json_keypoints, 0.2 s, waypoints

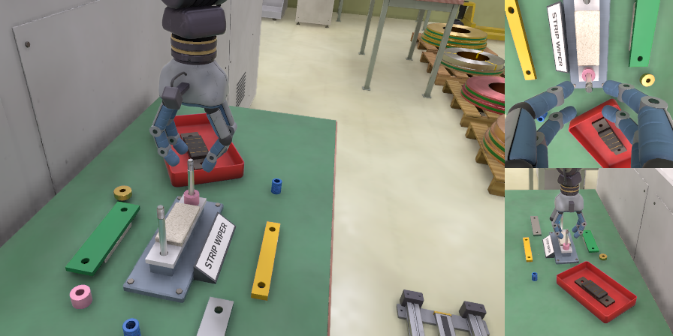R 744 -314 119, 1 0 -100, 100 -1 1, 35, tips 19 -26 147, 18 26 147, -18 25 147, -18 -25 147. Base. Camera 578 184 433, 12 -83 -54, -98 -19 6
{"arm": {"points": [742.3, -313.9, 239.2, 716.3, -313.5, 118.8, 771.7, -313.8, 119.6], "thumb": [18.8, -25.7, 146.5], "index": [18.4, 25.6, 146.8], "middle": [-18.4, 25.1, 146.6], "ring": [-18.4, -25.1, 146.6]}, "base": [0.0, 0.0, 0.000]}

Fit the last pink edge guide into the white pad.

{"arm": {"points": [748.2, -298.0, 285.3, 722.1, -297.4, 165.0, 777.2, -297.8, 165.6], "thumb": [18.8, -26.4, 146.5], "index": [18.4, 25.4, 146.8], "middle": [-18.4, 25.4, 146.7], "ring": [-18.4, -25.4, 146.7]}}
